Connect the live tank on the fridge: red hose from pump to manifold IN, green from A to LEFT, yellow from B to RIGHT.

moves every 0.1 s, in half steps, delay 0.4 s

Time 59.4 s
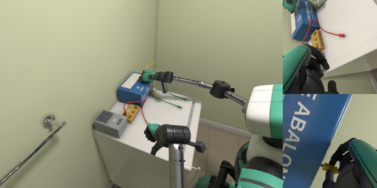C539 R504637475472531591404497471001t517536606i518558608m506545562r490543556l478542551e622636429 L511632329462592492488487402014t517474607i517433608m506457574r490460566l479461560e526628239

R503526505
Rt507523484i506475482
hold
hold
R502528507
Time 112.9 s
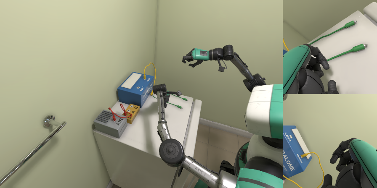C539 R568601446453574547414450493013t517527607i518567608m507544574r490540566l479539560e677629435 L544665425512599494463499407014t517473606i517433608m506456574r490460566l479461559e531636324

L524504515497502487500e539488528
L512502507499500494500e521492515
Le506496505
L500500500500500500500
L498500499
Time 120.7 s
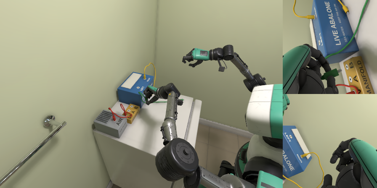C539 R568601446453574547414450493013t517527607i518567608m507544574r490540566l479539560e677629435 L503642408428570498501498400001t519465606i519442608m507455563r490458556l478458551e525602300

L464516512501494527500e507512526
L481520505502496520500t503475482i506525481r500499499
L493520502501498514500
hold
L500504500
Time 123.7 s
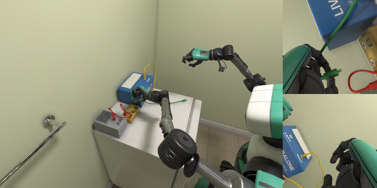C539 R568601446453574547414450493013t517527607i518567608m507544574r490540566l479539560e677629435 L483643413407536490511500401001t519465606i518442608m507455563r490457556l478458551e528605311

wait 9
L505512497
L511528493503500500500
L516550490507500498500
L517562488508500496500
L507560488507500498500e491520498
L492550494504500498500e493522502
L473532501e494520501
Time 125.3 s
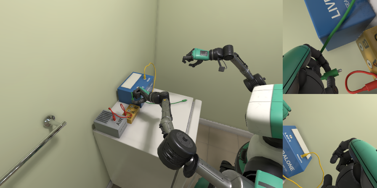C539 R568601446453574547414450493013t517527607i518567608m507544574r490540566l479539560e677629435 L484646412407536490511501401001t519465606i518442608m507455563r490457556l478458551e528606310

L461516504501500498500e496516505
L459504505
L465500505
L475498502
L486498501
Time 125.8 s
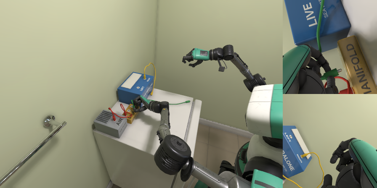C539 R568601446453574547414450493013t517527607i518567608m507544574r490540566l479539560e677629435 L484660411408539492511506401001t519465606i518442608m507455563r490457556l478458551e525613310

hold
hold
hold
hold
hold
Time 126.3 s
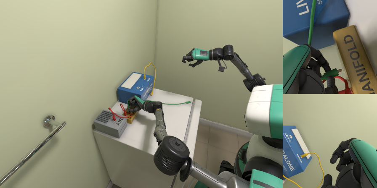C539 R568601446453574547414450493013t517527607i518567608m507544574r490540566l479539560e677629435 L476661412408539493510506401001t519465606i518442608m507455563r490457556l478458551e525614310

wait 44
L498506499
L497512500
L497514500
L500514500
hold
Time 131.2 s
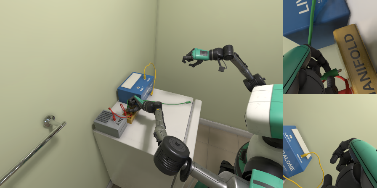C539 R568601446453574547414450493013t517527607i518567608m507544574r490540566l479539560e677629435 L476660412408539493510506401001t519465606i518442608m507455563r490457556l478458551e525614310

L500512500
L500510500
hold
hold
L501510498
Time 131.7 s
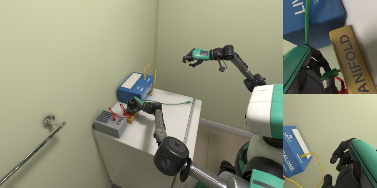C539 R568601446453574547414450493013t517527607i518567608m507544574r490540566l479539560e677629435 L476662412408539493511507401001t518465606i518442608m507455563r490457556l478458551e524616311

L503514500
L503520500
L503524500
L503528500
L500530500
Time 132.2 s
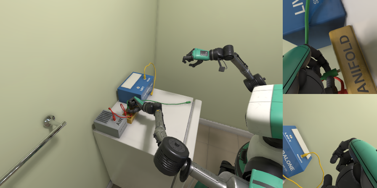C539 R568601446453574547414450493013t517527607i518567608m507544574r490540566l479539560e677629435 L476662412408539493511507401001t518465606i518442608m507455563r490457556l478458551e524616311

L500530500
hold
hold
L498508499
L498498499e503488500
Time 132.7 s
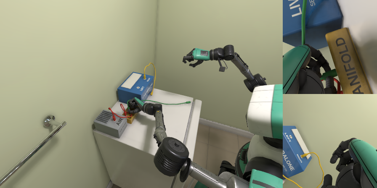C539 R568601446453574547414450493013t517527607i518567608m507544574r490540566l479539560e677629435 L476664412408539493511507401001t516464606i518442608m507455563r490457556l478458551e524617311

L498494499
L500492497
hold
hold
hold
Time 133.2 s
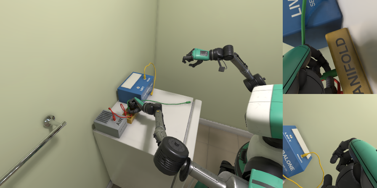C539 R568601446453574547414450493013t517527607i518567608m507544574r490540566l479539560e677629435 L476664412408539493511506401001t517465606i518442608m507455563r490457556l478458551e525617311

L501498498
hold
hold
hold
Lt501483490i504517490
Lt500497499i501504499
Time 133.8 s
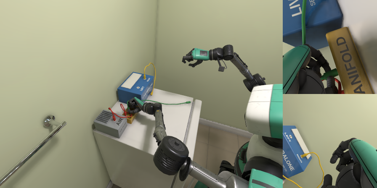C539 R568601446453574547414450493013t517527607i518567608m507544574r490540566l479539560e677629435 L476664412408539493511506401001t518465606i518442608m507455563r490457556l478458551e525616311

L500496500t500501500i500499500
Lt500501500
L498498499t500502499i500499499
Lt500503500i500498499
Lt499507500i499493499m500501503r500502502l500501502
Lt499507500i499491499m500501507r500501504l500501503
Lt499503500i499495500m500502507r500503505l501503504
Lm500500506r500501506l501501505
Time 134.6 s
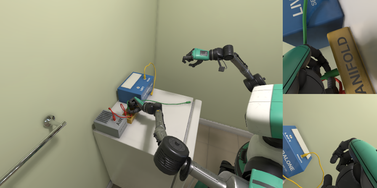C539 R568601446453574547414450493013t517527607i518567608m507544574r490540566l479539560e677629435 L476663412408539493511506401004t519467606i518440608m507455563r490457556l478458551e525616311

Lm500500505r500500505
Li500501500r500500506l500500503
L503500500
Lr499500504l500500502
L508500499
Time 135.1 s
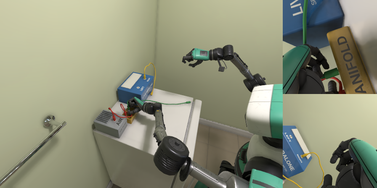C539 R568601446453574547414450493013t517527607i518567608m507544574r490540566l479539560e677629435 L476663412408539493511506401014t518474606i517432608m507457571r490460561l479461555e525616311

L517496501
L530492502
L547488503r500500499
L560484500r501500498
L571482499500500497500
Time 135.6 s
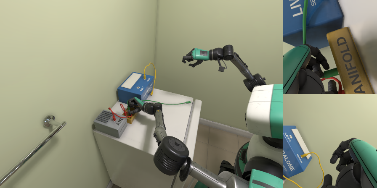C539 R568601446453574547414450493013t517527607i518567608m507544574r490540566l479539560e677629435 L477664412408539493511506401013t518473606i517433608m507457574r490460568l478461559e525616311

L574482499501498493500e510478506
L574486505500498487500e514478512
L572490511501500480500
L568498515503500471500
L564502520503500466500
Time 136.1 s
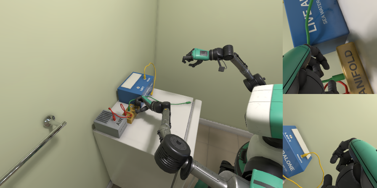C539 R568601446453574547414450493013t517527607i518567608m507544574r490540566l479539560e677629435 L490660412409540493510506401013t518473606i517433608m507457574r490460567l478461560e526613311

L565504523502500463500
L565502523504500461500e508502515
L565502523505500463500
L563502524505502463500
L562506523504502461500
